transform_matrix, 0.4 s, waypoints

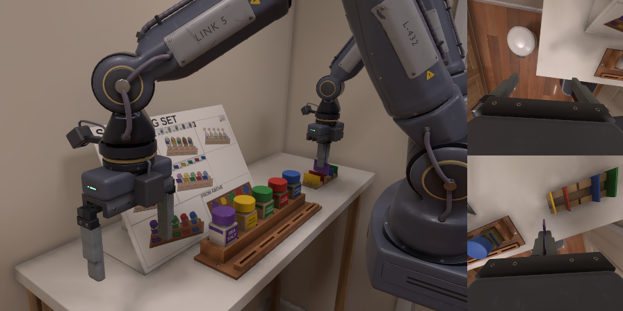R 377 -194 100, 0 -1 -100, -34 -94 1, 3. L 398 515 158, 0 0 -100, 0 -100 0, 110. Base. Camera 59 808 427, 51 -81 -29, -84 -54 3
right matrix: 0.941 -0.337 0.001 0.377 -0.337 -0.941 -0.007 -0.194 0.003 0.006 -1.000 0.100; gripper: 0.003
left matrix: 1.000 0.000 -0.002 0.398 0.000 -1.000 0.000 0.515 -0.002 0.000 -1.000 0.158; gripper: 0.110
base: 0.000 0.000 0.000

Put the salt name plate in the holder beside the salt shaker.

right matrix: 0.797 -0.604 0.001 0.351 -0.604 -0.797 0.002 -0.095 0.000 -0.002 -1.000 0.097; gripper: 0.000
left matrix: 1.000 0.000 -0.002 0.398 0.000 -1.000 -0.001 0.515 -0.002 0.001 -1.000 0.158
